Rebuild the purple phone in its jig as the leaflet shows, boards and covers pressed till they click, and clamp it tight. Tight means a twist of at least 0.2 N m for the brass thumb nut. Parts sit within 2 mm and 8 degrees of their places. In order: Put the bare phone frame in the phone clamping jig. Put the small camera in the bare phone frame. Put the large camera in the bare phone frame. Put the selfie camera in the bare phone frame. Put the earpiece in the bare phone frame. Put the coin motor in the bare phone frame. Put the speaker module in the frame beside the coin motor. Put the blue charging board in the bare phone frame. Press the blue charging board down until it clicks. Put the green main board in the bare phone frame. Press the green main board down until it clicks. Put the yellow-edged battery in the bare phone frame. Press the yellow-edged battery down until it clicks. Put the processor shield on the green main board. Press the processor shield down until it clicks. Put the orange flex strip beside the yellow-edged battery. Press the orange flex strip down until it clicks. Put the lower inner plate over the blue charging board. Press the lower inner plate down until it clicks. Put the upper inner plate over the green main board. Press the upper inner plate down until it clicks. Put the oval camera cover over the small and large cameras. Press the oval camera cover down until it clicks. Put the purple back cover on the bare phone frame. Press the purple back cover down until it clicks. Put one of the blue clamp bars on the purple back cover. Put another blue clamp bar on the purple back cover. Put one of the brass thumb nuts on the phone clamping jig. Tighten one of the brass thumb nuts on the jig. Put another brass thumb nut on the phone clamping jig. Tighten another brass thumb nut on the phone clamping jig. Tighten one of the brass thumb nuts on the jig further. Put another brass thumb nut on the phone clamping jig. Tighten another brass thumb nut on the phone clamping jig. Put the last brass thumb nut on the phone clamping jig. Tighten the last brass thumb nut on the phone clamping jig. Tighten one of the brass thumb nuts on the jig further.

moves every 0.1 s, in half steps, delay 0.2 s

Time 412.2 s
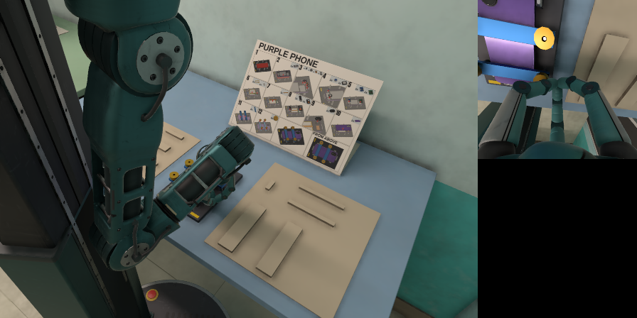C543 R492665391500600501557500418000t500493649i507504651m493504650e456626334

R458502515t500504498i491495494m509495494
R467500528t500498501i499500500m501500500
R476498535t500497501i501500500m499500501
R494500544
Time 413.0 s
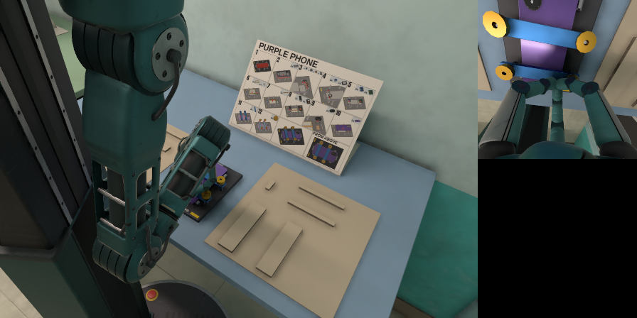C543 R485665401500600500557500418002t500490650i507504650m492505651e463627333

R543500502t500509497i491495495m510494494
R542500483t500511495i487493492m513493491
R536502467t500504498i494497497m504498498
R521504456t500499500i500500501m499501501
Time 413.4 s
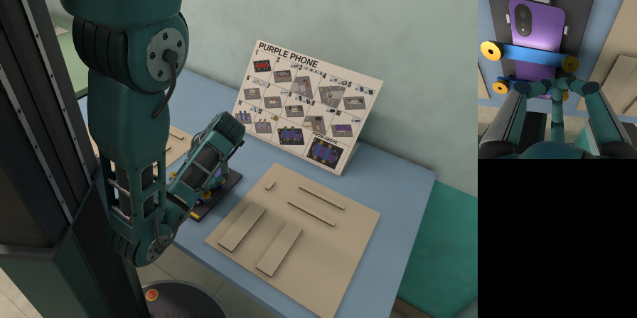C543 R493665403500600501557501418000t500492650i507504650m495503649e464628339

R507504454
R491500458
R479500463t500503499i497498498m503498499
R463502469t500508496i491495493m509495494
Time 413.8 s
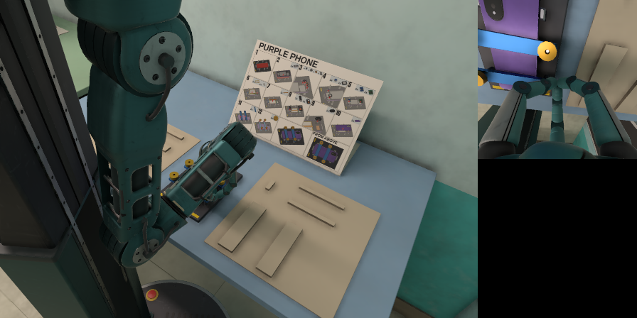C543 R496665395500600501557501418001t500491651i508504651m493504651e459627337

R450502478t500510495i487492491m513493491
R458498492
R473492501t500505497i491495495m508495495
R488482505t500499500i499500500m500500501
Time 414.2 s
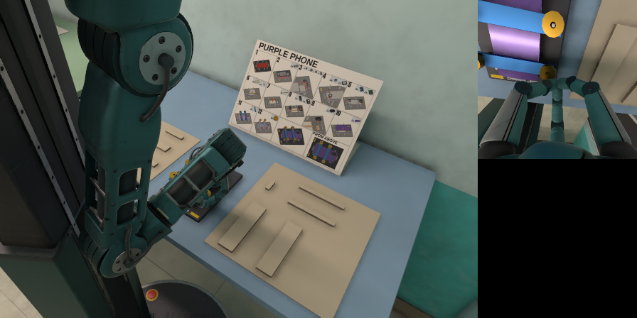C543 R489665390500600500557500418000t500493650i507504650m494504650e454625331

R496476507t500498501i501500501m499501501
R499484504
R498494499
Rt500502499i497498498m504498498
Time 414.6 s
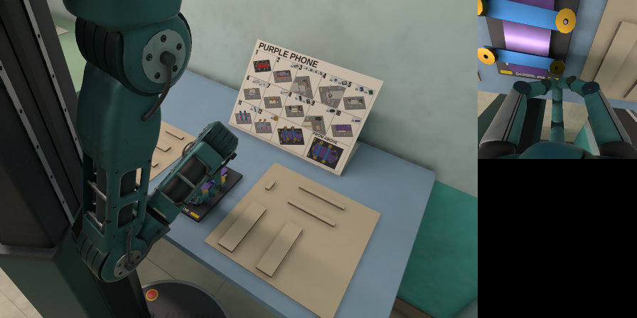C543 R487661391500600500557500418001t500491651i508505651m492505651e455625330

Rt500508496i490494493m511494493
Rt500511494i486492490m515492490
R503498503500498500500t500507496i490494493m510494493
R506492508500496500500t500495500i503501499m498501499
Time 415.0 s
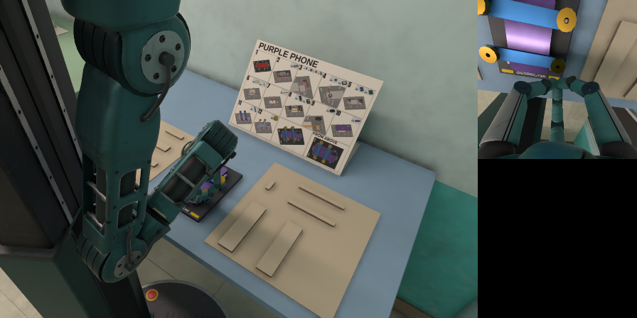C543 R487661391500600500557500418000t500493650i506504650m494504650e455625330

R505488512500494500500t500483501i515509502m485509502
R506488514500492500500t500481502i518511503m481511503
R506494514500490500500i515508503m485509503
R508504515500484500500t500494501i507504501m493504501
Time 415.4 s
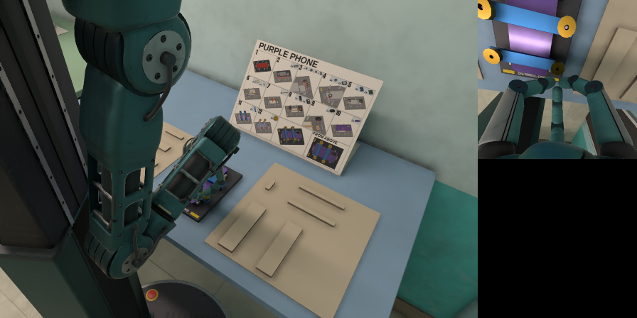C543 R488659393500600500561500421023t500479651i517510651m483510651e458626333

R508510515500480500500t500499500
R508512515500480500500t500501500i499500500
R505516512500486500500m501500500
R503522505500492500500
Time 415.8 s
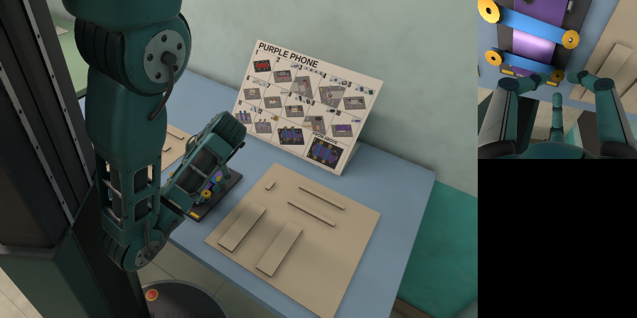C543 R489661396500600500570500429037t500474652i524514652m476514652e462628337

R500522500m501499500
R498518499
R500510500t500501501i499499500m501499500
hold
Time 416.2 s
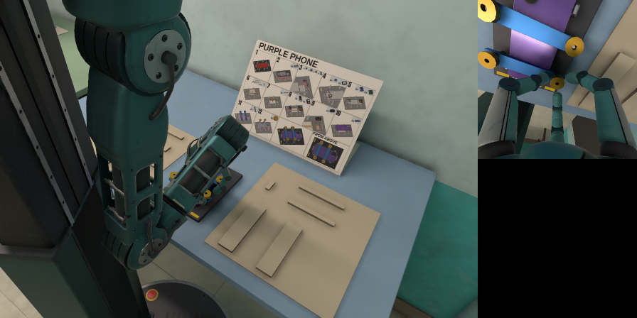C543 R490665397500600500573500432035t500474652i523513652m477513652e462628337

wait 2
Rt500501500
Rt500506500i495497500m505497500
Ri491495500m509495500
Rt500506500i496498500m504497500
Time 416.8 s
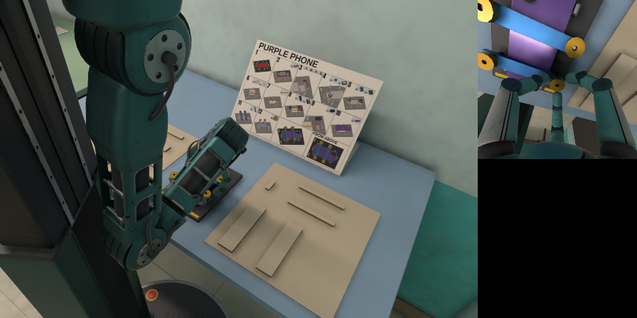C543 R490665397500600500573500431033t500476653i522513652m478513652e462628337

Rt500505500i495497500m505497500
Rt500508496i490494495m509495495
Rt500519489i476486485m523487485
Rt500527483i467481474m532482475
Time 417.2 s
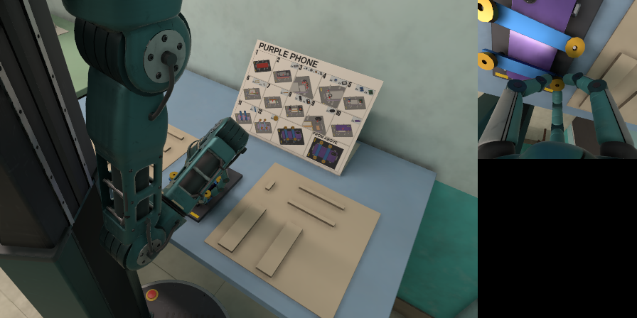C543 R490665397500600500573500431021t500481653i517510653m484509653e462628337

Rt500521489i475485483m524486484
Rt500519490i478487485m521488486
Rt500522488i474485482m525485483
Rt500525485i470483478m529483479
Rt500528483i467481474m532482475
hold
hold
Ri468481475m531482476
hold
R498496501
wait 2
R498496501500516500500
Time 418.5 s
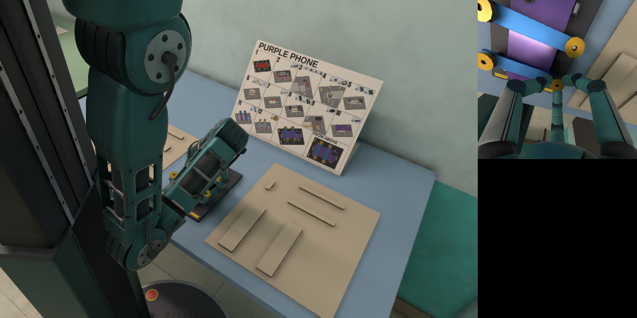C543 R490665397500600500573500431018t500482652i515509652m486508651e462628336

R498496501500534500500
R498496501500542500500
R499496502500542500500
R499496502500542500500
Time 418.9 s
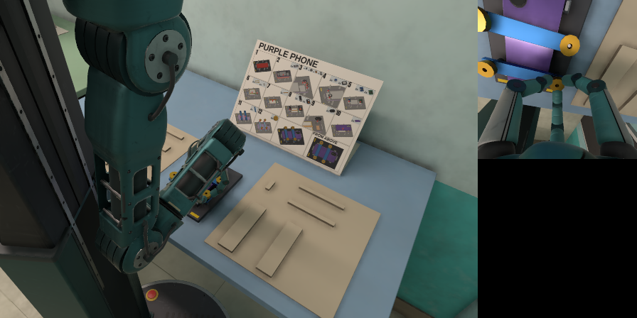C543 R490665397500600500558500419018t500482652i515509652m486508651e460627334

R499496502502540499500
R499496502502526499500
Rt500527483i469481475m530482476
R499496502500504500500
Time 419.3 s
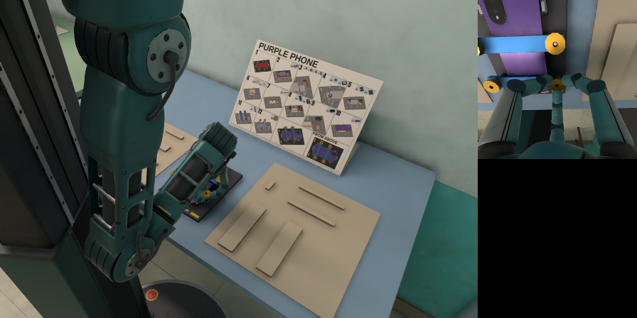C543 R490665397500600500537500407018t500482652i515509652m486508651e458626330

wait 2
Rt500522488i475484482m524485483
Rt500508497i491494496m509495496
Rt500499500i501500500m499500500
Rt500499500
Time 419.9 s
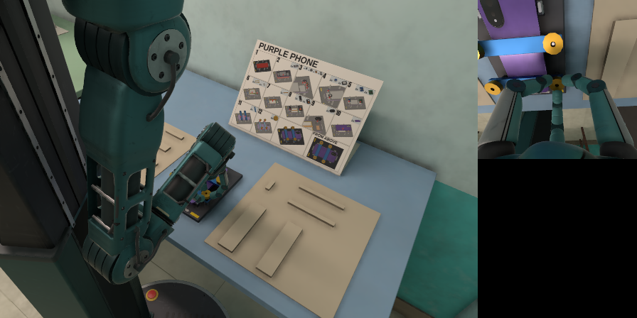C543 R490665397500600500536500407018t500482652i515509652m485508652e458625329

Rt500498499i501501499m499501499
Rt500498499i501501499m499501499
Rt500496500i503502500m497502500
Ri504502500m496502500
